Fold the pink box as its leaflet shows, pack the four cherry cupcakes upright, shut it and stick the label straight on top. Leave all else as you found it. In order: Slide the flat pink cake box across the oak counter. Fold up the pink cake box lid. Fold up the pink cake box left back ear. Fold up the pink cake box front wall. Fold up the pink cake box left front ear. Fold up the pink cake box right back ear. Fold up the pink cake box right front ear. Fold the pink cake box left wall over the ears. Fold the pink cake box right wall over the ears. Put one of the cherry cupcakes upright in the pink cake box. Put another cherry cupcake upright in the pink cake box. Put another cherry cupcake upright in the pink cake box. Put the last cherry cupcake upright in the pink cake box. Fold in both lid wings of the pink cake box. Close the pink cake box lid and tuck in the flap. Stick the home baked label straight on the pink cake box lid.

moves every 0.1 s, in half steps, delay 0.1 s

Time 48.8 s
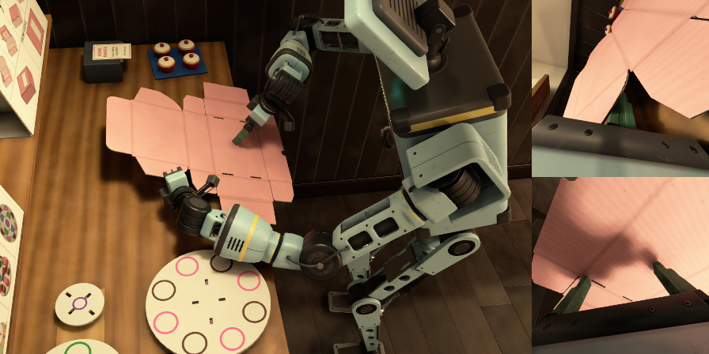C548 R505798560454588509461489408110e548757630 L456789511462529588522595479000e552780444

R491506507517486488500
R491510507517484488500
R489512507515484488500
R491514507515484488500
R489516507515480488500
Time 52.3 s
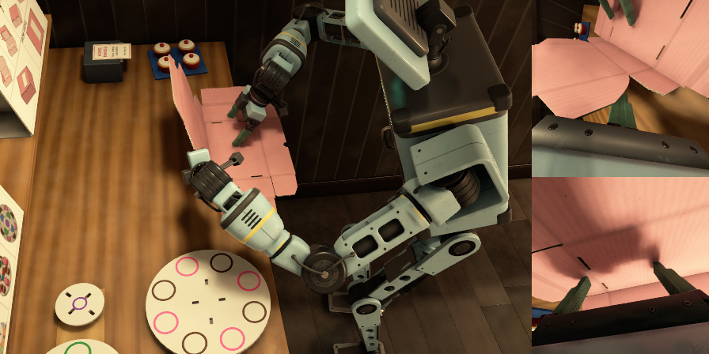C548 R497798561455589492515499401110e551752637 L473777501477566572528575440000e548768429

R493526507508500461500 L475552470471492493500
R493524507507500469500 L484558482471492495500
R495522507504500483500 L491562495473492495500
R495522507 L498552502477492494500
L498528502
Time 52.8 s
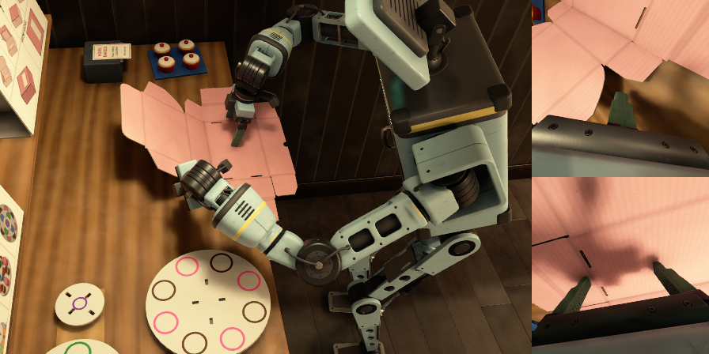C548 R497799561478597496516499401110e546750632 L469792496477583551537556426000e546766431

hold
hold
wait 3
L494504503
L494504505
hold
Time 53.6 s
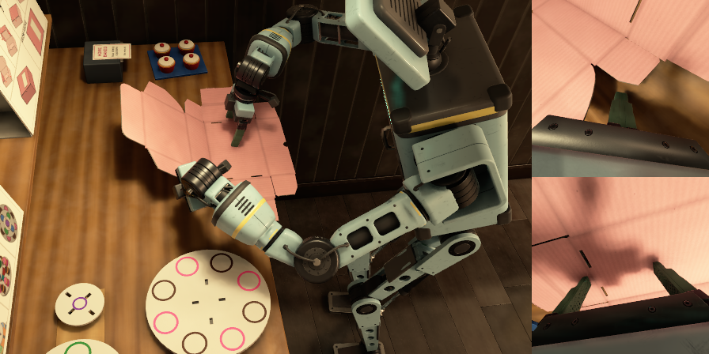C548 R497799561477597496516499401110e546750632 L469793496477584548538554425000e546766432

hold
L535500511500498498500
L572496521
L577488522500498498500e525516467
L563486524500498496500
